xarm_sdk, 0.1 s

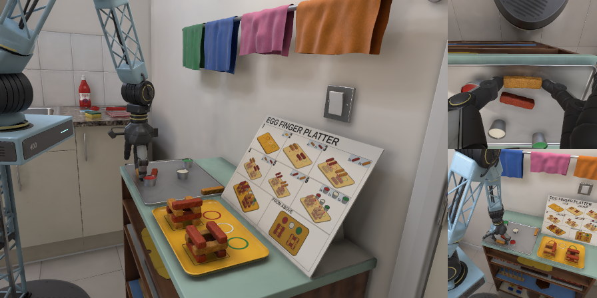R 445 111 890, 0 1 -100, -35 94 1, 72, tips 0 -48 176, 30 124 157, 0 47 178, -30 125 157. Camera 673 -961 1277, 6 96 -27, 100 -5 5
arm.set_servo_cartesian([444.9, 111.3, 890.0, 179.4, 0.3, -159.3])
arm.set_gripper_position(403)
arm.move_thumb(0.0, -48.3, 175.9)
arm.move_index(30.3, 124.4, 156.9)
arm.move_middle(0.0, 47.3, 178.3)
arm.move_ring(-30.3, 124.8, 156.9)

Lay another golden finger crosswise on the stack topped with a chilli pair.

arm.set_servo_cartesian([444.5, 110.5, 904.9, 179.4, 0.3, -159.8])
arm.set_gripper_position(325)
arm.move_thumb(0.0, -47.4, 176.1)
arm.move_index(30.3, 121.4, 160.0)
arm.move_middle(0.0, 45.3, 178.6)
arm.move_ring(-30.3, 122.8, 158.9)
